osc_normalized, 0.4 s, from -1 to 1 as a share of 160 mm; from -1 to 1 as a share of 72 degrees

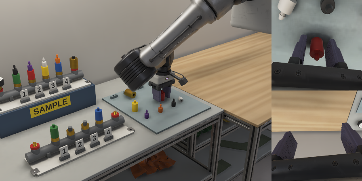R 380 -202 1057, 0 0 -100, 0 100 0, 94. L 349 150 787, 0 0 -100, 16 99 0, 41. Base. Camera -408 1152 1428, 60 -67 -44, -75 -66 -1

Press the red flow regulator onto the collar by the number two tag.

[0.000, 0.000, 0.000, 0.000, 0.000, 0.000, -1.00, -0.002, -0.003, 0.001, 0.000, 0.000, 0.000, 0.95, 0.000, 0.000, 0.000]
